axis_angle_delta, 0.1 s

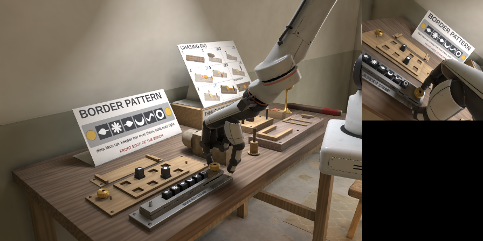R 423 277 60, 1 0 -100, 97 -26 1, 27, tips 22 36 177, 21 107 179, 9 61 105, -14 57 93, -30 55 85. Base. Camera 148 996 413, 47 -84 -29, -88 -48 -3

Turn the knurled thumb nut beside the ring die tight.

position: 1.0 -3.0 0.0; rotation: 0.00 0.75 -0.66 0.6; gripper: 2.2; thumb: -0.1 0.0 0.0; index: 0.0 -1.2 -0.1; middle: 0.0 0.0 -0.1; ring: 0.0 0.0 0.0; little: 0.0 0.0 0.0
base: 0.0 0.0 0.0
